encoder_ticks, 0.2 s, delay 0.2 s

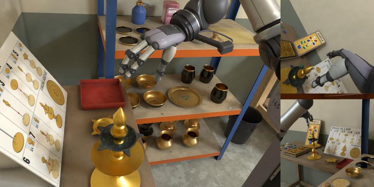R joints 147 39 53 123 -114 -34 71, 490 16 342, 39 16 -91, 76 50 42, 81, tips 13 -10 103, 20 88 105, 5 89 105, -9 34 56. Torso joints 768. Base. Camera 549 392 578, -12 -79 -60, -99 7 10
3723,2496,2652,3451,749,1659,2859,81,13,-10,103,20,88,105,5,89,105,-9,34,56,768,0,0,2048

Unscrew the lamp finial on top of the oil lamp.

3703,2395,2653,3345,915,1612,2818,59,13,4,105,20,74,105,5,75,105,-9,34,56,768,0,0,2048
